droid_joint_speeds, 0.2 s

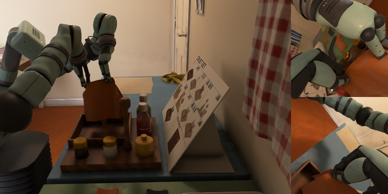R joints 128 70 -56 109 151 -90 13, 474 -64 201, 9 0 -100, 1 100 0, 0, tips 11 38 104, 18 37 103, 2 45 107. L joints 133 41 -58 75 141 -96 9, 560 -66 218, 12 0 -99, 0 100 0, 0, tips 14 -32 105, 16 -44 106, 4 -41 105. Torso joints 46. Base. Camera 692 -913 482, 0 93 -37, 100 -1 -2

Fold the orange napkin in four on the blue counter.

[-0.11, 0.09, 0.06, 0.23, -0.21, 0.15, -0.06, 1.00, 0.000, 0.000, 0.000, 0.000, 0.000, 0.000, 0.000, 0.000, 0.000, 0.01, 0.04, 0.00, 0.21, -0.18, 0.10, 0.04, 1.00, 0.000, 0.000, 0.000, 0.000, 0.000, 0.000, 0.000, 0.000, 0.000, 0.000, 0.000, 0.000, 0.00]
